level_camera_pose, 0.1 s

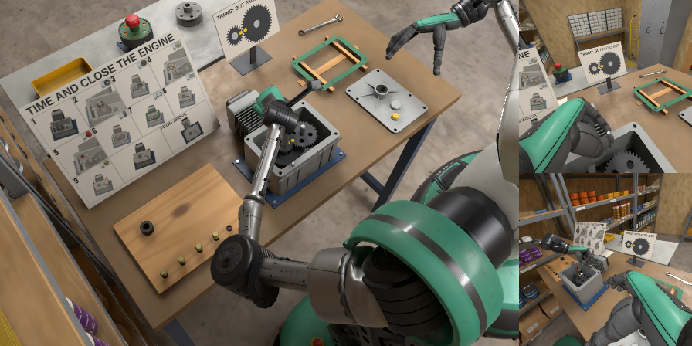R 376 798 772, -31 71 -64, -90 0 44, 96, tips 15 -12 123, 21 106 124, 4 106 125, -13 107 122, -28 104 102. L 71 913 718, 37 88 29, 56 5 -83, 0, tips 15 -38 124, 16 -56 125, 6 -45 62, -10 -43 56, -22 -42 50. Base. Camera 1926, 0 87 50, 100 0 0
R594699443469571436410500544096t500500500i500500500m500500500r500500500l500500500 L518728430537588529556505417000t500500500i500500500m500500500r500500500l500500500 B500500500

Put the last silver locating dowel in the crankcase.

L518729430t501491497i501509497r500501500l501500500
